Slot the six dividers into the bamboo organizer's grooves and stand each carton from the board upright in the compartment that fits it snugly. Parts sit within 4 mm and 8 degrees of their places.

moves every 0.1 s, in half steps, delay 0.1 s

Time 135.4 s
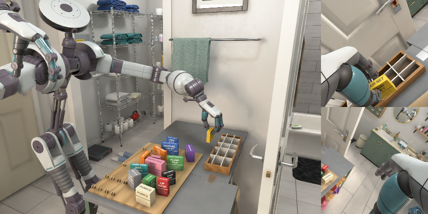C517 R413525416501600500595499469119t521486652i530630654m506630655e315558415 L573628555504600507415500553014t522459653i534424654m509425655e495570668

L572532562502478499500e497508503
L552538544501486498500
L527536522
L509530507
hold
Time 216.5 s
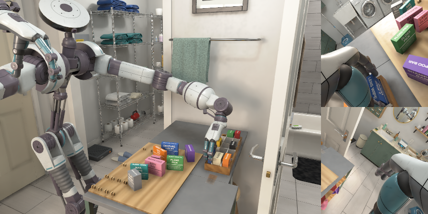C517 R413526416501600500595499469119t521486652i530630654m506630655e315558415 L564650524502600501546499589068t522489654i534401655m509400655e501571620

Lt500501500i500499500m500499500
Lt500502500i500497500m500497500
Lt500506500i500492500m500492500
Lt500505500m500493500
Lt500502500m500496500
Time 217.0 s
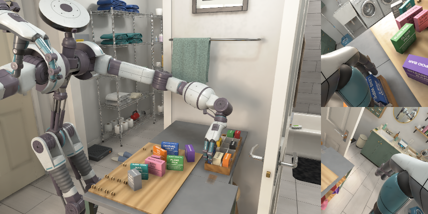C517 R413526416501600500595499469119t521486652i530630654m506630655e315558415 L564650524502600501546498589080t522494654i534394655m509393655e501571620

L500496500t500498500
L500484500
L500466500i499500500e506476508
L497440497e510462515
L487422494500498500500e513456528
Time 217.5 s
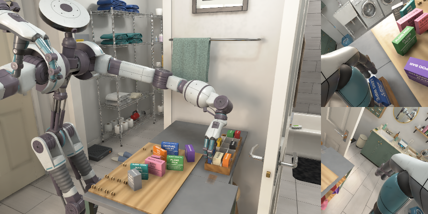C517 R413526416501600500595499469119t521486652i530630654m506630655e315558415 L564641523502600501545498589080t522492654i533392654m509392655e502567622

L454436479502490501500
L418460465499480502500
L396484455499472502500
L393494453499468502500e502480552
L394498450498466501500e504472538
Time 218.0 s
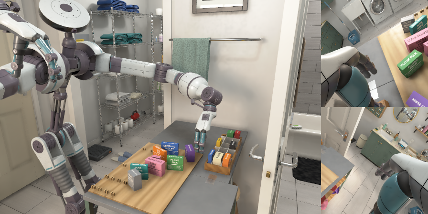C517 R413526416501600500595499469119t521486652i530630654m506630655e315558415 L542633514501600502526498597080t522492654i533392655m509392655e503560635

L394500450498462501500e503466526
L395502452498462501500e504464514
L399498453498462501500
L402502456498462501500
L405500455498462499500e500498485
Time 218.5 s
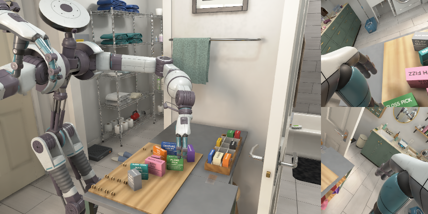C517 R413526416501600500595499469119t521486652i530630654m506630655e316558415 L519634503500600502496498600080t522492654i533392655m509392655e505550637

L405498455498462499500e498524479
L401500454498462499500e498534468
L397500451498462499500e498530454
L396502450498462499500e496536441
L394502448498464499500e492540431
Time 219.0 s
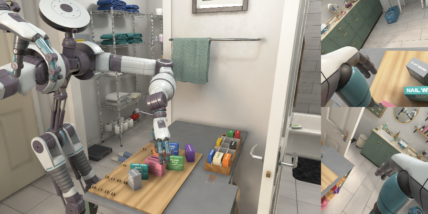C517 R413526416501600500595499469119t521486652i530630654m506630655e316558415 L490633489499600500460500592080t522492654i533392655m509392655e504557627

L394506450498468499500e489542422
L403514454498474499500e485542421
L416522460501478498500e483540427
L443528474e485534448
L470528488500496500500e489524472
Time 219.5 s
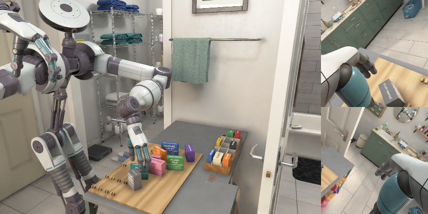C517 R413526416501600500595499469119t521486652i530630654m506630655e315558415 L470638479499600499444500583080t522492654i533392655m509392655e501567609

L492522498
L500508500500500500500
hold
L500500500
Li500502500m500501500
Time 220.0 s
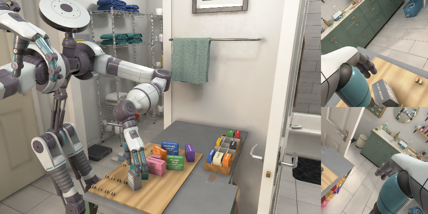C517 R413526416501600500595499469119t521486652i530630654m506630655e316558415 L470640479499600499444500583079t522492654i533393655m509392655e500569608

L500506500t500497500i500503500m500503500
L498512499t500498500i500502500m500502500
L498520499t500501500
L498524499t499498500m500501500
L500528500t500498500i500502500m500502500
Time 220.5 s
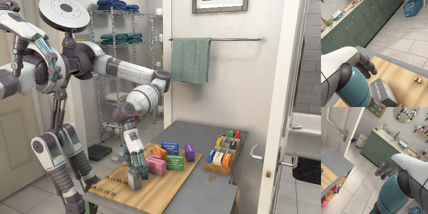C517 R413526416501600500595499469119t521486652i530630654m506630655e316558415 L469643479499600499444500583076t522491654i533395654m509394655e499571608

L500530500t500501500i500501500m500501500
L500526500t500501500e496510499
L500520500t500499500
L502510501
hold
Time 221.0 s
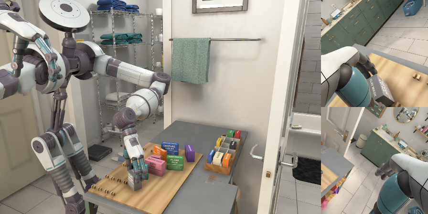C517 R413526416501600500595499469119t521486652i530630654m506630655e315558415 L469649479499600499444500583073t522490654i533396654m509395655e498574608

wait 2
Lt500498500i500503500m500503500
Lt500496500i500505500m500505500
Li500505500m500505500
Lt500496500i500505500m500505500
Lt500496500i500505500m500505500
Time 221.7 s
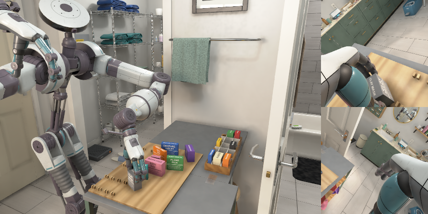C517 R413526416501600500595499469119t521486652i530630654m506630655e315558415 L469649479499600499444500583065t522486654i533401655m509400655e499574608

Li500505500m500506500
Lt500496500i500505500m500506500
Lt499500500i500505500m500506500
Lt500497499i501500500m500501499
Lt500491499i500502500m500502499
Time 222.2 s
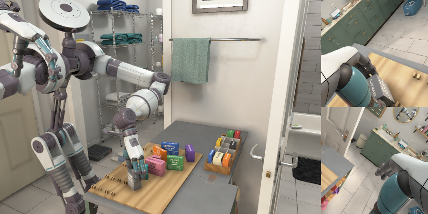C517 R413526416501600500595499469119t521486652i530630654m506630655e315558415 L469649479499600499444500583056t521484654i533407655m509407655e499574608

Lt501485498i500504499m500505498
Lt501485498i499506499m500507498
L500492500t501485498i499508499m500509498
L500478500
L500454500
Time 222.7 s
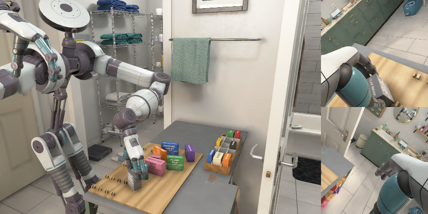C517 R413526416501600500595499469119t521486652i530630654m506630655e315558415 L469647479499600499444500583053t522481653i533407655m509407654e499574608

L500430500e513456499
L509412505500498500500e515444504
L527410516502492501500e516442517
L551432533504484501500e514456533
L575460550504474499500e512470547
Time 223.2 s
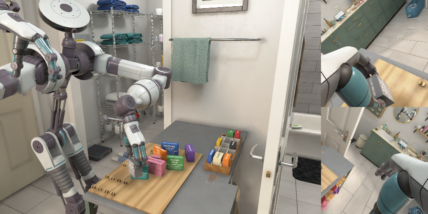C517 R413526416501600500595499469119t521486652i530630654m506630655e315558415 L473629481499600499441500581053t522481653i533407655m509407655e502562612

L595484562504464499500e510484555
L601494563504458499500e506492552
L599498561504456499500e504494545
L597500560504454499500e504494538
L597500562504450499500e504496532
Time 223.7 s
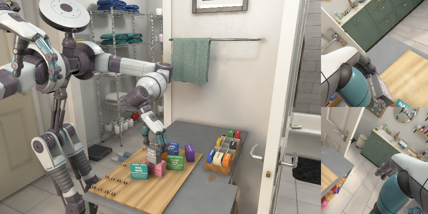C517 R413526416501600500595499469119t521486652i530630654m506630655e315558415 L497626497499600502418498557053t522481653i533407655m509407655e504559624

L599500563506448500500e501496525
L601498561506446500500e501496519
L601498561506446500500e501496513
L599502563506444502500e502500509
L601500563506442502500e501498504
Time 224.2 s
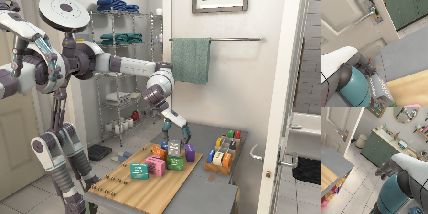C517 R413526416501600500595499469119t521486652i530630654m506630655e316558415 L524626515495600505401494509053t522481653i533407655m509407655e504559630

L601500561506442502500e500498500
L601500561506444502500e499500496
L601500563506444502500e500502492
L601500563506444502500e499500489
L599500563504446501500e500500485
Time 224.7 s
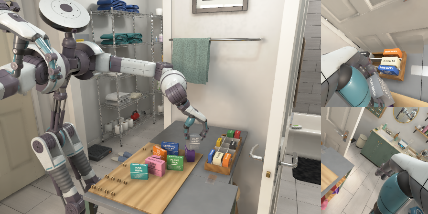C517 R413526416501600500595499469119t521486652i530630654m506630655e316558415 L549626532488599505409491459053t522481653i533407655m509407655e504559630

L599498561503448503500e499498481
L601502563503450503500e501500475
L601500563501452502500e500498471
L601500563501454502500e499496465
L601500563502456501500e500494456
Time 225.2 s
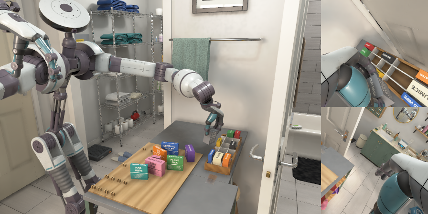C517 R413525416501600500595499469119t521486652i530630654m506630655e315558415 L575626548483599499435488424053t522481653i533407655m509407655e504559624

L595506562502462501500e498496448
L586506555500468500500e495494443
L569506542501476498500e495494445
L544516527
L522518512503496497500
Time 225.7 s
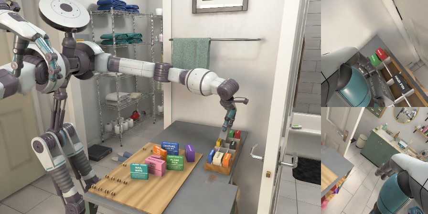C517 R413526416501600500595499469119t521486652i530630654m506630655e315558415 L594629560481598495457487411053t522481653i533407655m509407655e503558611

hold
L502500499501500498500
L500502500
hold
hold
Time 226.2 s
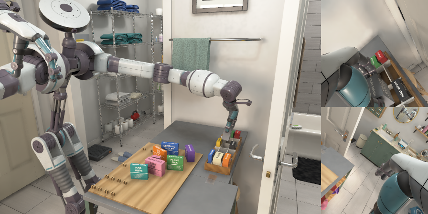C517 R413526416501600500595499469119t521486652i530630654m506630655e315558415 L595630561482598496457488410053t522481653i533407655m509407655e503558610

hold
L501500498
hold
hold
hold
L499506502499500498500
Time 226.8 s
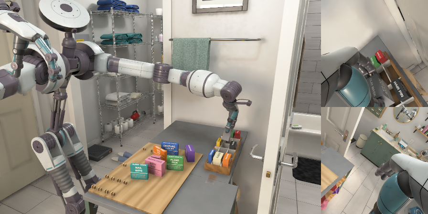C517 R413526416501600500595499469119t521486652i530630654m506630655e315558415 L595630561482598496457489410053t522481653i533407655m509407655e503558609

L497514503
L497526503
L498530501
L500534500
L500532500
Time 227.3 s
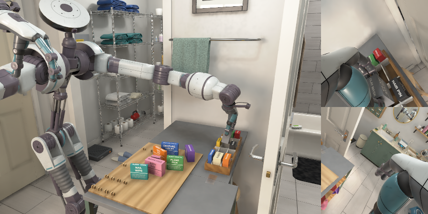C517 R413526416501600500595499469119t521486652i530630654m506630655e315558415 L595637561483598495457488410053t522481653i533407655m509407655e502562610

L501524498
L500516500
L504510501
L507508504
L506506502
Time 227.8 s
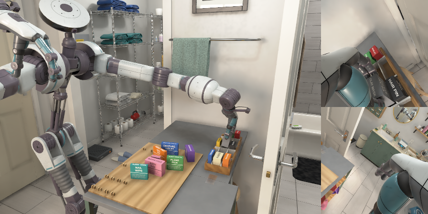C517 R413526416501600500595499469119t521486652i530630654m506630655e315558415 L595640561483598495457488411053t522481653i533407655m509407655e501564608

L504506501501500498500
L496510499502500492500
L490516499502500486500
L484532498503500482500
L480542497504500478500e501522542
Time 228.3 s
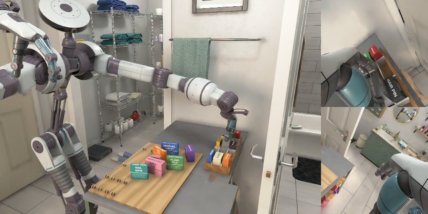C517 R413526416501600500595499469119t521486652i530630654m506630655e315558415 L594644561491600497456494410053t522481653i533407655m509407655e501567613

L483542495503500482500
L488530497501500488500
L494514498500500494500
hold
hold
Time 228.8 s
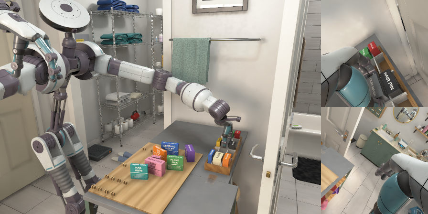C517 R413526416501600500595499469119t521486652i530630654m506630655e316558415 L592650561502600499456500410053t522481653i533407655m509407655e501570618

L500502500
Lt501489499i500506499m499506499
Lt500496500i500502500m500502500
Lt500501500i500499500m500499500
hold
Li500499500m500499500
Lt500501500i500499500m500499500
Lt500503500i500497500m500497500
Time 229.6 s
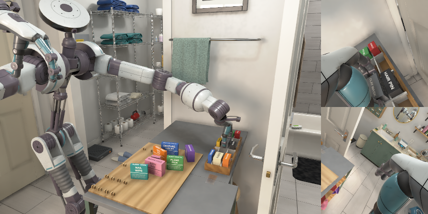C517 R413526416501600500595499469119t521486652i530630654m506630655e316558415 L592651561501600499456499410058t522483653i534405655m509405655e501570618

Lt500506500i500492500m500492500
Lt500504500i500494500m500494500
Lt500501500
L500498500t500498500
L500486500
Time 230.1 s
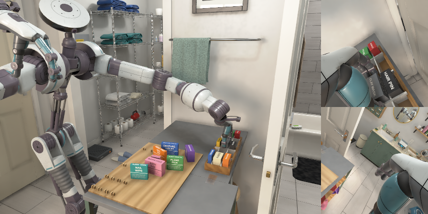C517 R413526416501600500595499469119t521486652i530630654m506630655e316558415 L592650561501600499456499410068t522487653i534399655m509398655e501570618

L500470500
L502446501
L496432499500502500500t499500500
L470432489500514500500e510464544
L439448479501526502500e507470564
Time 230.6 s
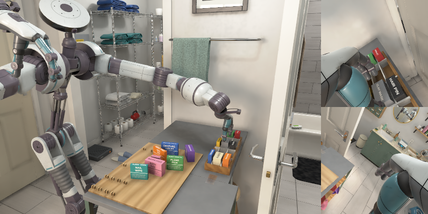C517 R413526416501600500595499469119t521486652i530630654m506630655e315558415 L588636559502600499450500413067t521486653i534398655m509398655e503564624

L416468473501542502500e505480578
L405488469499552502500e500490581
L401498468499560502500
L405498467499562504500
L405504467501562504500
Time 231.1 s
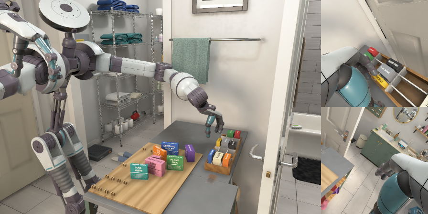C517 R413526416501600500595499469119t521486652i530630654m506630655e315558415 L567633552502600499419501442067t521486653i534398655m509398655e503561643

L405508467501562504500e493492556
L404512465499560502500e492492550
L404516465499556502500e493498540
L415530470499542504500e493512525
L436538478499528504500e494518513
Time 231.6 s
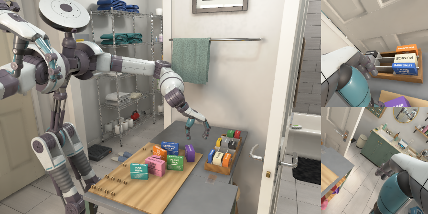C517 R413526416501600500595499469119t521486652i530630654m506630655e315558415 L542637543500600500401500488067t521486653i534398655m509398655e501561653

L463540485e495518503
L483534493499506502500
L496520499
hold
hold
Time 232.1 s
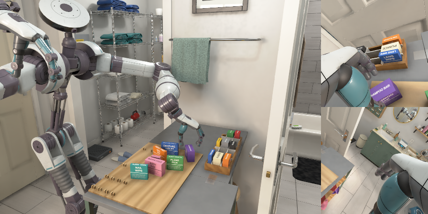C517 R413526416501600500595499469119t521486652i530630654m506630655e315558415 L538642542500600499400500493067t521486653i534398655m509398655e500564653

L500500500
Lt500498500i500502500m500502500
L501506498498498499500t500495500i500505500m500505500
L501512498t500495500m500505500
L498520499t500495500i500505500m500505500
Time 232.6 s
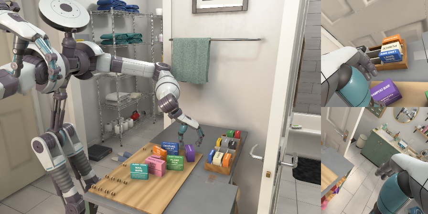C517 R413526416501600500595499469119t521486652i530630654m506630655e315558415 L539644542500600499400500492058t521482653i534403655m509403655e500565653

L498526501t500499500i500501500m500501500
L498532501t500496499i500503499m500503499
L500532500t500499500i500501500m500501500
L501524498t500498500i500502500m500502500
L500518500t500500501i500499500m500499500e501504498
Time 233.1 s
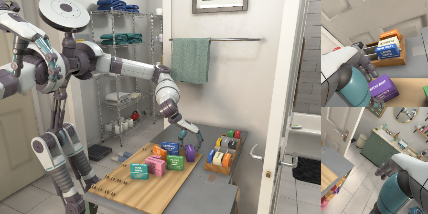C517 R413526416501600500595499469119t521486652i530630654m506630655e315558415 L538650541500600498400500492052t521479653i534406655m509406655e499569653

hold
L501504502i500499500m500499500
hold
L500500500
hold
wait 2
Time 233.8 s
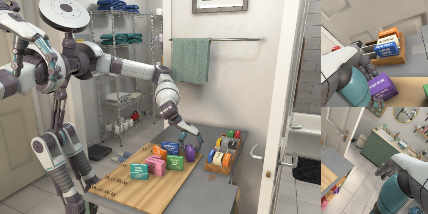C517 R413526416501600500595499469119t521486652i530630654m506630655e316558415 L538652542500600498400500492053t521478654i534405654m509405654e499569652

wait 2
Lt500496500i500503500m500503500
Lt500494500i500505500m500505500
Lm500505500
Lt500495499i500505500m500505500
Lt500495499i500504500m500505500
Lt500496500i500504500m500505500
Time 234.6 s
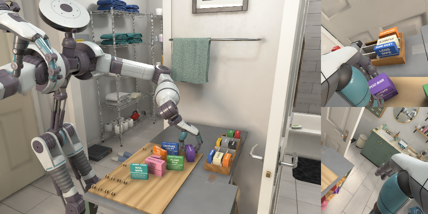C517 R413526416501600500595499469119t521486652i530630654m506630655e316558415 L538652542500600498400500492038t522471653i534412654m509412654e499569652

Lt500502500i500504500m500505500
Li500505500m500499500
L498500499t500494499i500501500m500502499
Lt501485497i499502499m499505498
Lt501480495i499505498m499508497
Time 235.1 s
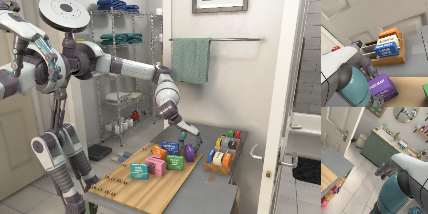C517 R413526416501600500595499469119t521486652i530630654m506630655e316558415 L538652542500600498400500492035t522470653i534414655m509414654e499569652

Lt501483496i499507498
L500492500i499509498m500509497
L500476500
L505450504
L510426507e506458514
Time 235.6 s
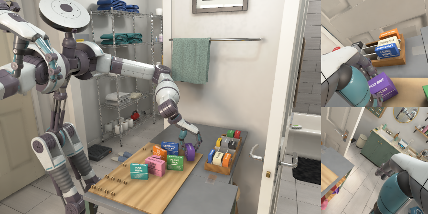C517 R413526416501600500595499469119t521486652i530630654m506630655e316558415 L539645542500600498400500492033t522468653i533415654m509415654e500567653

L529414516501506498500e506446524
L552418529502512499500e500446537
L574434546503520497500e494456550
L589452552504524495500e489462555
L595472560504526493500e486474556
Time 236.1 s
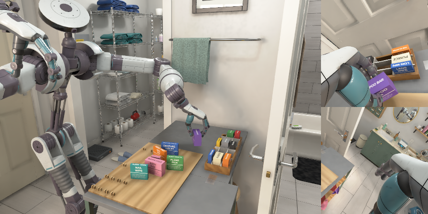C517 R413526416501600500595499469119t521486652i530630654m506630655e315558415 L555628552503600501400503507033t522468653i533415654m509415654e499555663

L600482559503528490500e485480554
L599494561501530490500e484488550
L602498560501530490500e484492543
L601498561500528492500e485494537
L599506563500526492500e490498528
